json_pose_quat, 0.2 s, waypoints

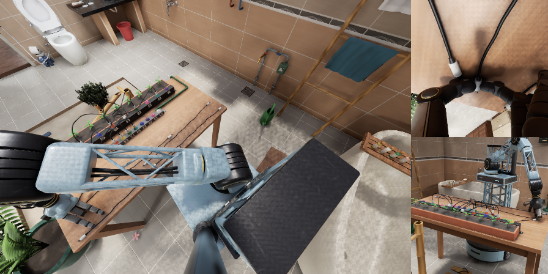R 404 684 5, -20 13 -97, -79 -61 8, 6, tips 0 -19 157, 30 122 159, 0 10 159, -30 118 163. Base. Camera -7 164 830, 39 -30 -87, -61 -79 0
{"arm": {"position": [0.404, 0.684, 0.005], "rotation": [0.015, -0.888, 0.444, 0.119], "gripper": 0.006, "thumb": [0.000, -0.019, 0.157], "index": [0.030, 0.122, 0.159], "middle": [0.000, 0.010, 0.159], "ring": [-0.030, 0.118, 0.163]}, "base": [0.000, 0.000, 0.000]}

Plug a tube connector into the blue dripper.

{"arm": {"position": [0.404, 0.684, 0.014], "rotation": [0.014, -0.888, 0.444, 0.120], "gripper": 0.000, "thumb": [0.000, 0.002, 0.143], "index": [0.030, 0.115, 0.165], "middle": [0.000, -0.022, 0.134], "ring": [-0.030, 0.112, 0.167]}}
